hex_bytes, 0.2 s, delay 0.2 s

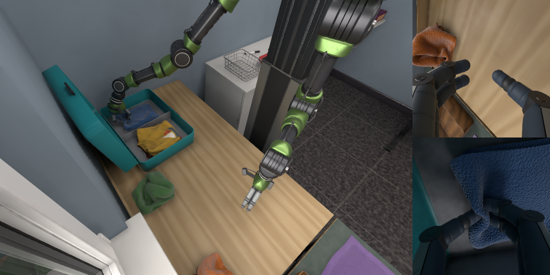R -445 903 861, 6 100 5, 76 -8 65, 1, tips 0 -8 142, 12 10 144, -12 11 145. L 192 815 341, -38 80 -46, 41 59 69, 30, tips 0 24 145, 12 -23 147, -12 -23 146. Base. Camera 942, 3 77 64, 100 -3 0

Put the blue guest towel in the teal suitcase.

7FD7F8800800800800D7980067089480094285B800948861800800800800800800C38800800800800800800800800800800800800
